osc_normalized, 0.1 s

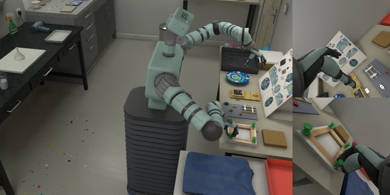R 407 -149 893, 8 -5 -100, 100 -1 8, 11, tips 13 27 105, 18 51 106, 4 50 104. L 512 176 1166, 0 0 -100, -100 0 0, 81, tips 13 10 103, 18 -89 104, 3 -90 105. Base. Camera 193 -1427 2005, -16 80 -58, 98 20 0

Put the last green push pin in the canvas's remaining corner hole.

[-0.002, -0.001, 0.012, 0.000, 0.000, 0.000, 0.43, 0.000, -0.022, -0.001, 0.000, 0.023, -0.001, 0.000, 0.023, 0.002, 0.000, 0.000, 0.000, 0.000, 0.000, 0.000, -1.00, 0.000, 0.000, 0.000, 0.000, 0.000, 0.000, 0.000, 0.000, 0.000, 0.000, 0.000, 0.000]
